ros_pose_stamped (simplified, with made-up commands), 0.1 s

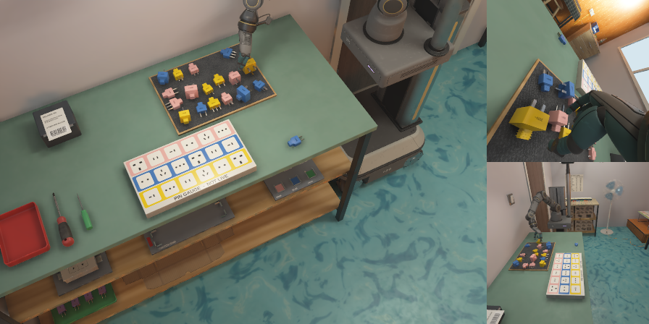R 601 -91 79, 26 -19 -95, 44 89 -5, 34, tips 13 7 104, 13 71 106, 6 37 62. Base. Camera 1089 1043 1415, -20 -48 -85, -90 43 -3
pose: {position: {x: 0.6005, y: -0.0912, z: 0.0790}, orientation: {x: 0.221, y: 0.962, z: -0.062, w: 0.150}}
gripper: {position: 0.0339}
thumb: {thumb_x: 0.0128, thumb_y: 0.0073, thumb_z: 0.1044}
index: {index_x: 0.0130, index_y: 0.0707, index_z: 0.1057}
middle: {middle_x: 0.0056, middle_y: 0.0367, middle_z: 0.0624}
base: {forward: 0.0000, left: 0.0000, turn_left: 0.000}

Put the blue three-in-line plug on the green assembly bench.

pose: {position: {x: 0.6035, y: -0.1755, z: 0.0776}, orientation: {x: 0.340, y: 0.909, z: -0.091, w: 0.222}}
thumb: {thumb_x: 0.0128, thumb_y: 0.0077, thumb_z: 0.1041}
index: {index_x: 0.0130, index_y: 0.0705, index_z: 0.1056}
middle: {middle_x: 0.0056, middle_y: 0.0367, middle_z: 0.0625}
base: {forward: 0.0001, left: -0.0002, turn_left: 0.000}
